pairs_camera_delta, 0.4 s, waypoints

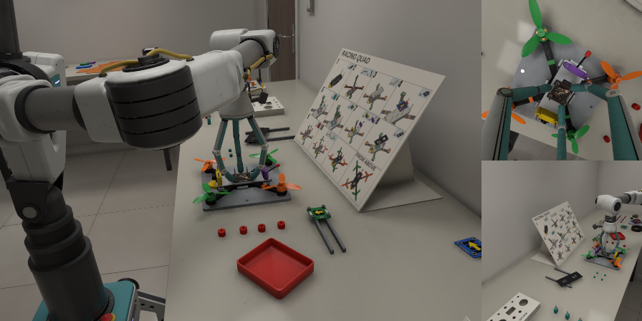R 3 32 864, 9 92 38, 12 37 -92, 44, tips 0 -29 199, 23 14 199, -25 14 199. Base. Camera 428, -8 -90 -42

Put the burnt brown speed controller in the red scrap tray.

position x=+0 y=-1 z=+0 grip=-20 thumb thumb_x=+0 thumb_y=+15 thumb_z=-3 index index_x=-16 index_y=-9 index_z=-5 middle middle_x=+16 middle_y=-9 middle_z=-4 | base forward=+0 left=+0 turn_left=+0.0
